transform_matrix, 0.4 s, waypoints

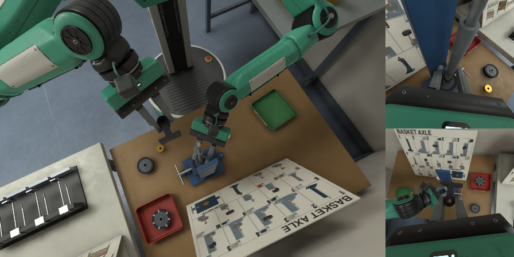R 592 -162 405, 50 19 -84, 36 -93 1, 22. L 653 -104 157, 56 -52 -64, -68 -73 0, 31. Base. Camera 757 -125 812, -30 4 -95, 34 94 -7
right matrix: 0.784 0.363 0.503 0.592 0.309 -0.932 0.189 -0.162 0.538 0.007 -0.843 0.405; gripper: 0.022
left matrix: 0.468 -0.682 0.562 0.653 -0.442 -0.731 -0.520 -0.104 0.765 -0.005 -0.644 0.157; gripper: 0.031
base: 0.000 0.000 0.000

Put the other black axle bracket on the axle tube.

right matrix: 0.783 0.354 0.511 0.594 0.302 -0.935 0.185 -0.127 0.544 0.010 -0.839 0.402; gripper: 0.012
left matrix: 0.476 -0.682 0.555 0.636 -0.448 -0.731 -0.515 -0.088 0.757 -0.004 -0.654 0.159
